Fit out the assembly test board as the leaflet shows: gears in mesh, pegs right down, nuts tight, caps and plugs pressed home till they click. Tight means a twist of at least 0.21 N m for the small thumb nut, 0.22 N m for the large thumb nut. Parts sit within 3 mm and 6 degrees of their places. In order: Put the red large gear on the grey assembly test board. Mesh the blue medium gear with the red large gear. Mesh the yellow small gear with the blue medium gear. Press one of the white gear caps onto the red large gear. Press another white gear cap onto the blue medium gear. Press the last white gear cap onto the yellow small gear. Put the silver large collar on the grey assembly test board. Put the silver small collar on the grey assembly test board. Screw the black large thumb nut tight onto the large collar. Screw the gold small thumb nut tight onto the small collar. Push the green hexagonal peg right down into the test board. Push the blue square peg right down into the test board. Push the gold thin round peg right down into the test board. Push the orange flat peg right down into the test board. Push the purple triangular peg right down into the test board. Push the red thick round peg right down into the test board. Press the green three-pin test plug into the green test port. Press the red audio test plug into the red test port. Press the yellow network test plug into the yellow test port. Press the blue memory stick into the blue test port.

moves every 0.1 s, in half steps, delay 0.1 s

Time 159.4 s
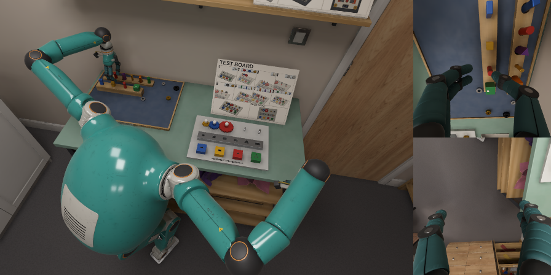C553 R578703334500600500517500598126t500425646i512574647m488574647e526659282 L382722519500600500527500596034t500526645i512475647m488475647e333662463

hold
hold
hold
B501499500
B503495500
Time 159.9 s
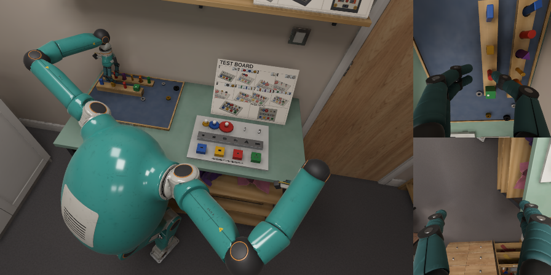C553 R578703334500600500517500598126t500425646i512574647m488574647e526659282 L381723519500600500527500596034t500526645i512475647m488475647e332661462

B506489500
B509483500
B511477500
B513473499
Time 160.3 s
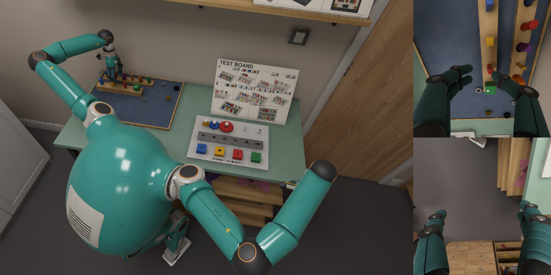C553 R584703333500600500517500598126t500425646i512574647m488574647e531659282 L387723518500600500527500596034t500526645i512475647m488475647e337661462

B515470499
B517468499
B518466500
B518465500
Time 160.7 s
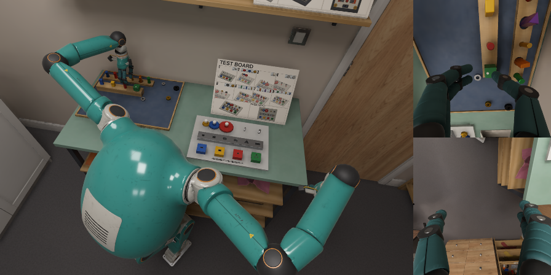C553 R599703330500600500518500598126t500425646i512574647m488574647e545659279 L403723515500600500527500596034t500526645i512475647m488475647e352661459

L500500500 B518465500
B517467499
B516469499
B514472499
